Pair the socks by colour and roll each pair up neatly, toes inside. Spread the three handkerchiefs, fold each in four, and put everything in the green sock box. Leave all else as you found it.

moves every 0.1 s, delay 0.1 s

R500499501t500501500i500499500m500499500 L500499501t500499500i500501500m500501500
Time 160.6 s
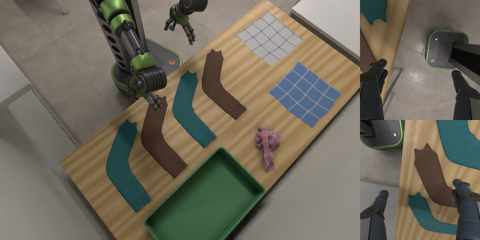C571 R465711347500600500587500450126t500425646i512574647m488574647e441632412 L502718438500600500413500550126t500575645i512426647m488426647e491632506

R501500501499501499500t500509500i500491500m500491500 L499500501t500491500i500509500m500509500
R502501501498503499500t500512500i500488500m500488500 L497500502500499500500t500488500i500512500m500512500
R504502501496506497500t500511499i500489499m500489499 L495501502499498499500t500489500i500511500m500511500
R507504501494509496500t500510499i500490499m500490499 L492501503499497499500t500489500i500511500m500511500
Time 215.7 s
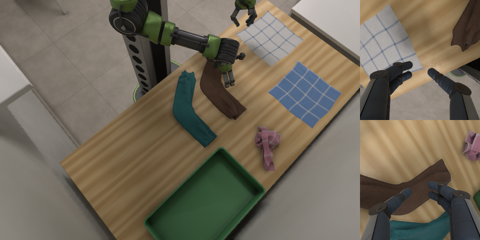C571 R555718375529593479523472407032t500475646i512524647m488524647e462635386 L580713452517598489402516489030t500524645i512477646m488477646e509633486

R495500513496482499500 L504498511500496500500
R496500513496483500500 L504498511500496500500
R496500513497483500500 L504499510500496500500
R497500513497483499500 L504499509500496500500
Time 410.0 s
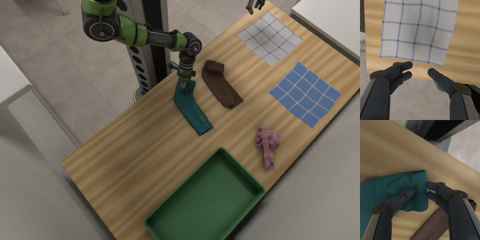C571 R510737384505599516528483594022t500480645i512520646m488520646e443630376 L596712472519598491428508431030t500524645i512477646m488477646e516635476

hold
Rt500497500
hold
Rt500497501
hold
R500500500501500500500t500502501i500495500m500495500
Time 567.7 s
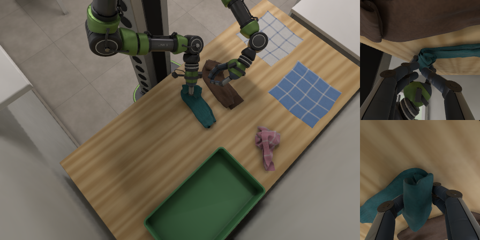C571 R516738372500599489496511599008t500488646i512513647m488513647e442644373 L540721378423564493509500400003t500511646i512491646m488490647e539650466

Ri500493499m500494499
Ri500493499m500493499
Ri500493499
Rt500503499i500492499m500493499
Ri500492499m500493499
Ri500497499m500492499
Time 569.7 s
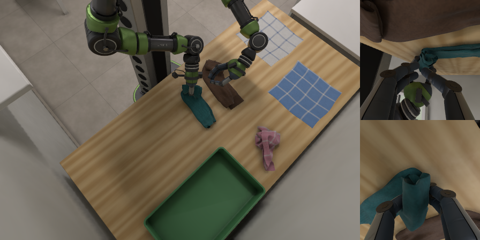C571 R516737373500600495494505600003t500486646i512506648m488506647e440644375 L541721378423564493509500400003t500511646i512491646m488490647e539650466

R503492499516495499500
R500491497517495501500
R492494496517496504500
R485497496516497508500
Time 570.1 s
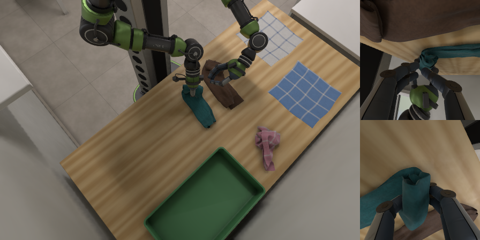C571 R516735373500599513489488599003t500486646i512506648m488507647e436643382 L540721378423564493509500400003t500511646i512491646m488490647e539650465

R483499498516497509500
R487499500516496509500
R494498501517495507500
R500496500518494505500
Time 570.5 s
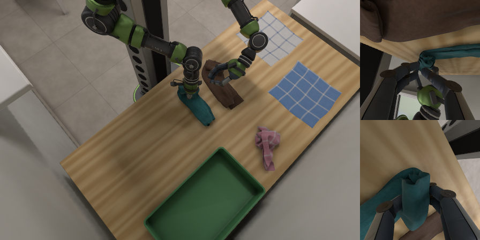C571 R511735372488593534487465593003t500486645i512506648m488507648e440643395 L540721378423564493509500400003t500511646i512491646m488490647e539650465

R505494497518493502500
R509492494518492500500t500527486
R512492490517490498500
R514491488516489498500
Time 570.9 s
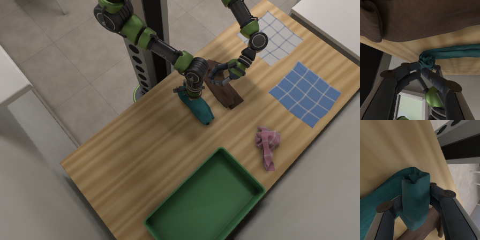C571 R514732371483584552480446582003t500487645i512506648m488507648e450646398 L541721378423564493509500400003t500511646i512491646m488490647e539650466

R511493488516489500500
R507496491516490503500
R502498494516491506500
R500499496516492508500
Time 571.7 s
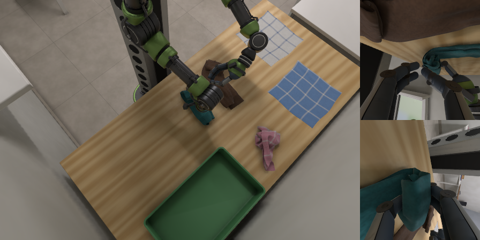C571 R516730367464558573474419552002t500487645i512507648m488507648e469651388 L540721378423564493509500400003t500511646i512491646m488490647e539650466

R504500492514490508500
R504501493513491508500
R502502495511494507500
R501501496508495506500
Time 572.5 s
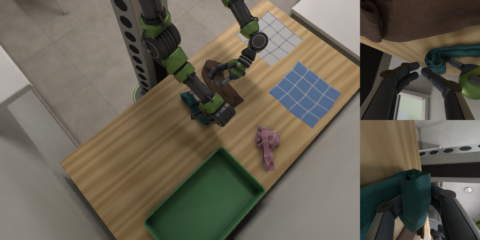C571 R517730363447534578481406528002t500488645i512507648m488507648e487650373 L540721378423564493509500400003t500511646i512491646m488490647e539650466

hold
hold
R501500500499500499500
R501501499497500498500
R502502497496500497500
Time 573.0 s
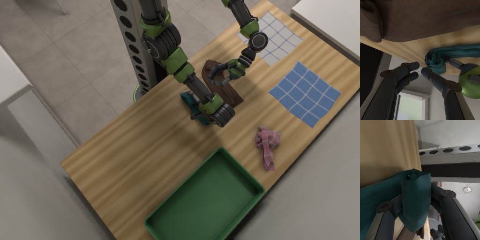C571 R517730363448535578480406528002t500488645i512507648m488507648e487650373 L541721378423564493509500400003t500511646i512491646m488490647e539650466

R502503496494500497500
R503504495494500496500
R504504495493500496500
R503504496494500496500
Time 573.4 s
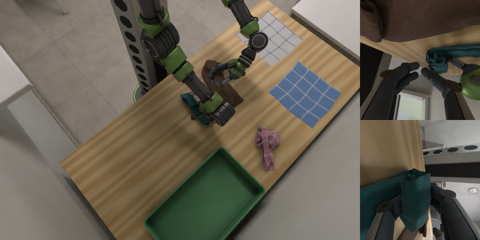C571 R518731362449541576477409534002t500488645i512507648m488507648e486650374 L540721378423564493509500400003t500511646i512491646m488490647e539650466

R502502497495500497500
R501501499
hold
R500500500
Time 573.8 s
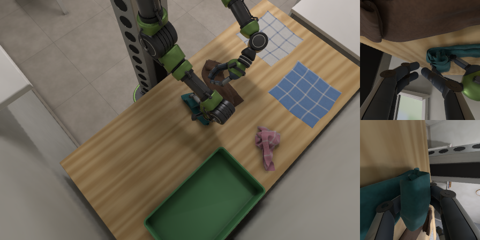C571 R519732360451547573474412539002t500488645i512507648m488507648e484650376 L540721378423564493509500400003t500511646i512491646m488490647e539650466

hold
hold
hold
R500498500t500522489i500479489m500481490
R501497499t500510495i500493494m500493494
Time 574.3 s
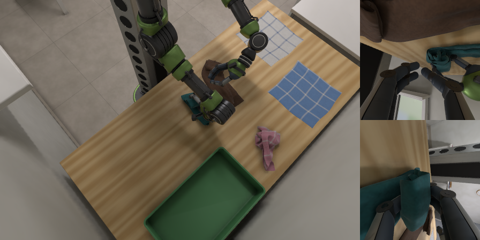C571 R519733360451547573474412539002t500488645i512507648m488507648e484650376 L541721378423564493509500400003t500511646i512491646m488490647e539650466

R502497497t500496500i500509498m500508498
R503497496t500490501i500513499m500513499
R504498494t500489501i500513499m500513499
R505498493t500491501m500509500
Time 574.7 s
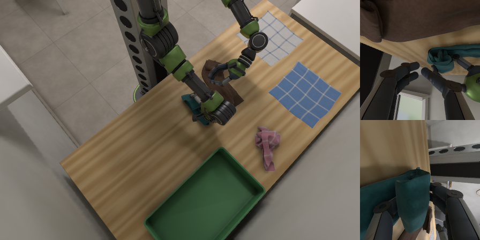C571 R520732358451547573474412539021t500480645i512518647m488519646e485650375 L540721378423564493509500400003t500511646i512491646m488490647e539650466

R505498492t500497500i500503500m500503500
R505498492t500501500
R505498493
R505498493t500501500
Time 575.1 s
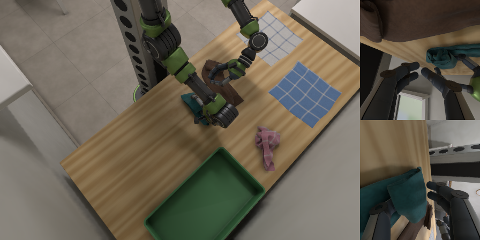C571 R522731355451547573474412539027t500478645i512521647m488522646e488650372 L541721378423564493509500400003t500511646i512491646m488490647e539650466

R505497493m500499500
R505497493
R505497493
R505498493
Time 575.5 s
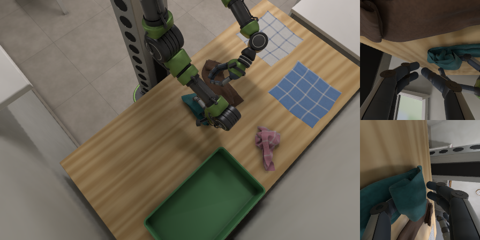C571 R524731353451547573474412539026t500478645i512521647m488521646e489649371 L540721378423564493509500400003t500511646i512491646m488490647e539650466

R504498494
R502498496
hold
R500499500
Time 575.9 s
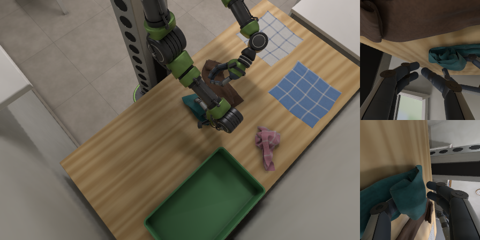C571 R525730351451547573474412539026t500478645i512521647m488521646e491648369 L540721378423564493509500400003t500511646i512491646m488490647e539650466

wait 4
R499499501t500494500i500506500m500507500 L497499501500499500500
R498498502t500489500i500511500m500511500 L494499502500498500500
R497498504 L490499502500497500500
R495497505 L488499502500496500500
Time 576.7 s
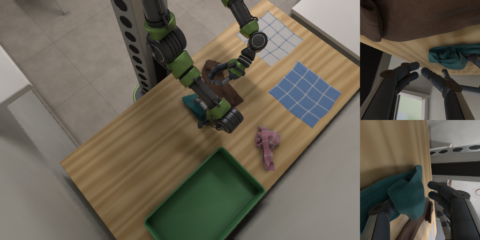C571 R525730351451547573474412539036t500473645i512526647m488526646e491648369 L540721378423564493510500400003t500511646i512491646m488490647e538650466

R494498506499500499500 L487499500499495500500
R494497507 L487499500499494501500
R494497507499501499500 L488500498499494501500
R494497507 L490500497500493501500
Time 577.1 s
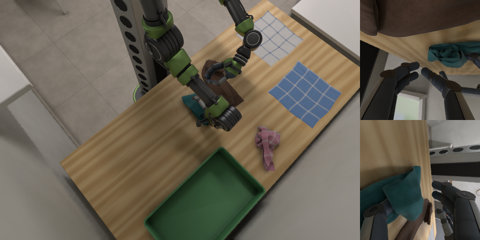C571 R524729353451548573473412540048t500467645i512532647m488532646e488649372 L535720378424563487516500401003t500511646i512491646m488490647e535651471

R494498507 L491500496500493501500
R494498507 L494499494500493501500
R493498509499500499500 L496500493499493501500
R492498510 L498500491499492501500
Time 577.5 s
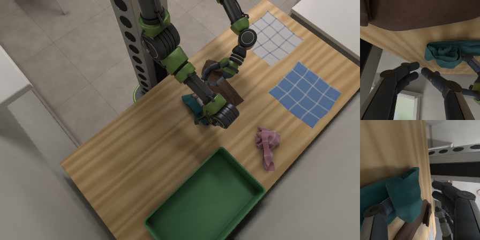C571 R522729355452548573473413540048t500467645i512532647m488532646e486650374 L533720376424563482523500403003t500511646i512491646m488490647e534651473

R492498510498500499500 L498500490499491501500
R492498511 L499500489499491501500
R493498509498500499500 L500501489499491501500
R494499508 L500501489499492502500
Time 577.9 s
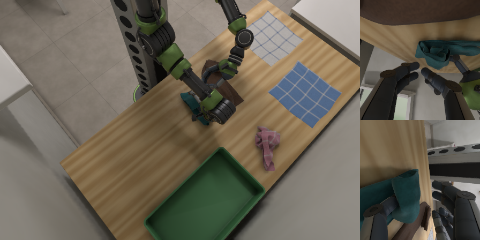C571 R519728358452550572472414542048t500467645i512532647m488532646e482651377 L532721372426562474532500405003t500511646i512491646m488490647e533651474

R496500506498500498500 L499501489500492502500
R496501505498500498500 L498502489500493501500
R497502504497500498500 L498503490500493501500
R498503503497500498500 L497503491499494501500
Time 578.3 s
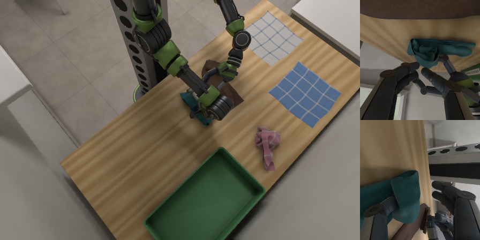C571 R518729360453553571470415544048t500467645i512532647m488532646e478651381 L532721367427560466542500409003t500511646i512491646m488490647e533651473

R498504502 L497502493499495501500
R499503502498500499500 L498502495
R499502501 L499501498500498500500
hold
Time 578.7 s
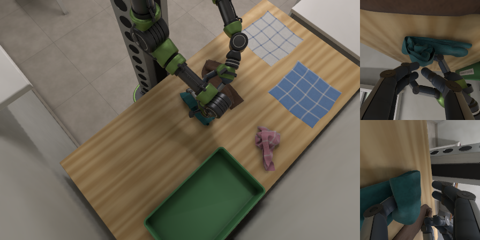C571 R517730360454555569469417546048t500467645i512532647m488532646e477651382 L532722365428559462547500411003t500511646i512491646m488490647e533651473

L499500501
hold
hold
hold
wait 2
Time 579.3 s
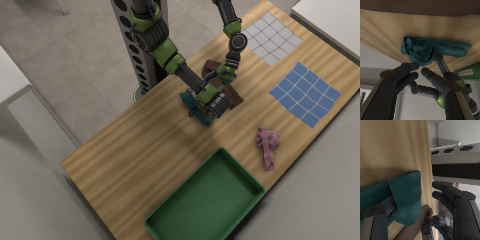C571 R517730360454556569469417547048t500467645i512532647m488532646e477651382 L531722365429559462547500412003t500511646i512491646m488490647e533651473

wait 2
L498500499
L497501497
L495503495
L494504494
L494506494
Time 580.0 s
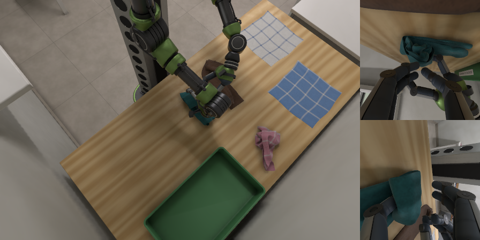C571 R517730360454556569469417547048t500467645i512532647m488532646e477651382 L530723363429559462547500412003t500511646i512491646m488490647e533651471

L494507494
L494508495499500500500
L494509496
L496510497
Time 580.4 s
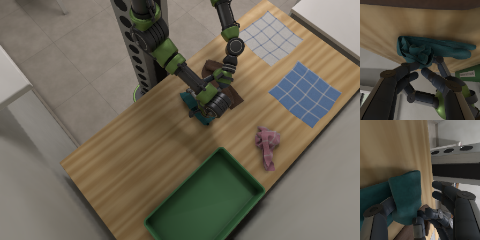C571 R517730360454556569469417547048t500467645i512532647m488532646e477651382 L528726361429559462547500412003t500511646i512491646m488490647e534650468

L497510497
L498509499
L498507500
hold
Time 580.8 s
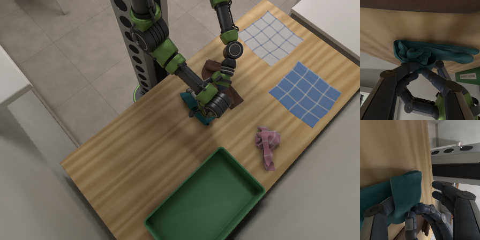C571 R517730360454556569469417547048t500467645i512532647m488532646e477651382 L528729360429559462547500412003t500511646i512491646m488490647e535650466

L499502500
hold
hold
hold
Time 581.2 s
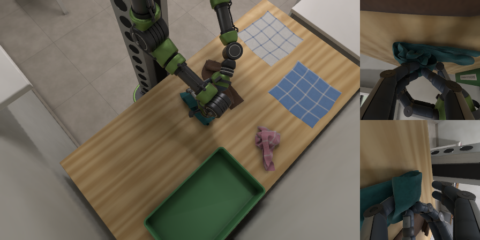C571 R517730360454556569469417546048t500467645i512532647m488532646e477651382 L527730360429559462547500412004t500511646i512490646m488490647e535650465

Li500499500
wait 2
R500498500t500491500i500509500m500509500
R500496499t500484500i500516500m500516500
R501494497500501499500
R502494495m500509500
R504495493
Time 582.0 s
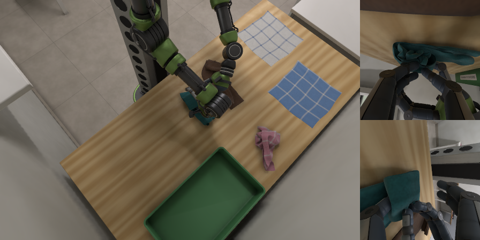C571 R518729360455556569469417547076t500453645i512546647m488546646e477651382 L527730360429559462547500412004t500511646i512490646m488490647e535650465

R505495492
R506495491499500500500
R505495491
R506495491498500499500
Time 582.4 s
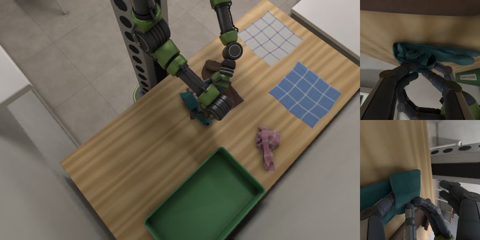C571 R520727357455556569469417547080t500451645i512548647m488548646e479651380 L527730360429559462547500412004t500511646i512490646m488490647e535650465

R505495492497500498500
R505495492496500498500
R505495493496500498500
R504495494497500498500
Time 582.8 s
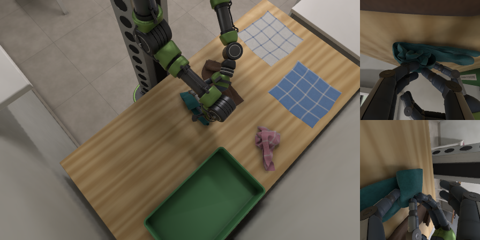C571 R521726354456559568468419549080t500451645i512548647m488548646e479651379 L527730360429559462547500412004t500511646i512490646m488490647e535650465

R503496496
R501497498499500499500
hold
R500499501
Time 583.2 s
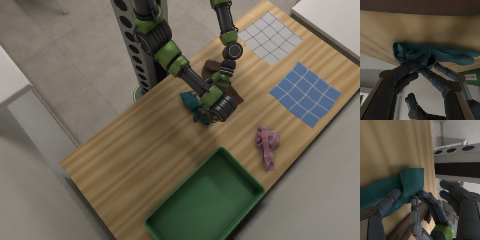C571 R523725352457561566466421551080t500451645i512548647m488548646e479651379 L527730360429559462547500412004t500511646i512490646m488490647e535650465

hold
hold
R499499501498500499500t500492500i500508500m500508500 L502497502
R499498502496500498500t500489500i500511500m500511500 L504494504
R499496503494500496500 L508490506
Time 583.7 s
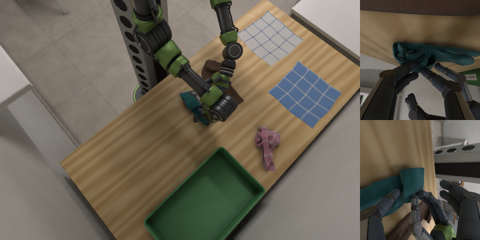C571 R523725352457562566466422552083t500449645i512549647m488549647e479651380 L527730360429559462547500412004t500511646i512490646m488490647e535650465

R499495504492501494500m500505500 L510489507
R497495506489501493500 L513488508
R496496508487502492500 L514490508
R496497508486502492500 L515491506501500500500
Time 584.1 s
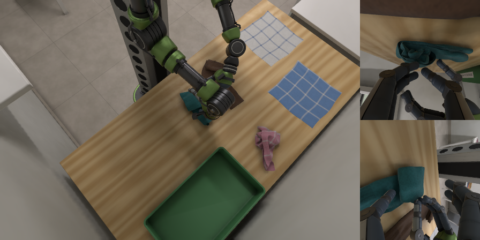C571 R522724352462570560462429559101t500440645i512558647m488559647e474651384 L531727362429559461547500412004t500511646i512490646m488490647e535650468

R497497507485502491500 L514493504
R499497506485502491500 L513495503
R499496505485502490500 L512496503
R500496505486502490500 L512495502
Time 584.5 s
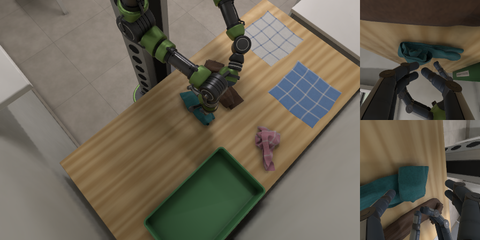C571 R522723354470583548457444571101t500440645i512558647m488559647e464650392 L536724363429559462547500412004t500511646i512490646m488490647e535650469

R499496506486502490500 L512495502
R496499508486502492500 L511495502
R492504510487502493500 L511496501
R488508512488502495500 L510496501499499500500
